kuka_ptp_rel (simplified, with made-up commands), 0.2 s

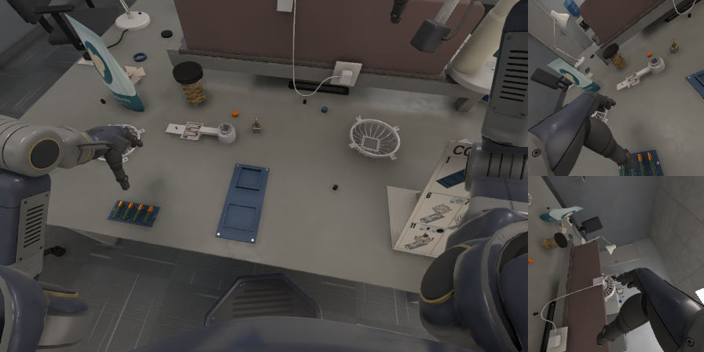R joints 45 75 -31 107 59 -83 -23, 550 -219 439, 69 -13 -71, 54 74 40, 96, tips 15 -12 123, 21 106 124, 4 106 125, -13 107 122, -28 104 102. L joints 75 46 -64 125 43 -97 21, 420 285 170, 0 0 -100, -100 0 0, 96, tips 15 12 123, 21 -106 124, 4 -106 125, -13 -107 122, -28 -104 102. Torso joints 516. Base. Head -4 59. Camera 101 -5 612, 51 -4 -86, -7 -100 0

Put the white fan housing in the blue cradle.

R: PTP_REL {A1 9.70, A2 1.19, A3 -5.20, A4 1.90, A5 6.97, A6 4.55, A7 2.35}
L: PTP_REL {A1 -0.13, A2 0.16, A3 0.17, A4 -0.01, A5 0.14, A6 -0.11, A7 0.10}
SET_torso({t1 -0.8})
